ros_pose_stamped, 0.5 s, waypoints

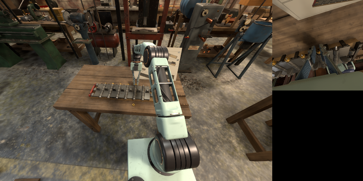R 581 87 45, -38 6 -92, -15 -99 0, 16. Base. Camera -3 129 641, 64 -5 -77, -8 -100 0
pose: {position: {x: 0.5814, y: 0.0867, z: 0.0452}, orientation: {x: -0.977, y: 0.075, z: 0.198, w: 0.014}}
gripper: {position: 0.0164}
base: {forward: 0.0000, left: 0.0000, turn_left: 0.000}

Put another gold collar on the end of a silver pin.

pose: {position: {x: 0.5750, y: 0.0880, z: 0.0450}, orientation: {x: -0.979, y: 0.075, z: 0.189, w: 0.014}}
gripper: {position: 0.0000}
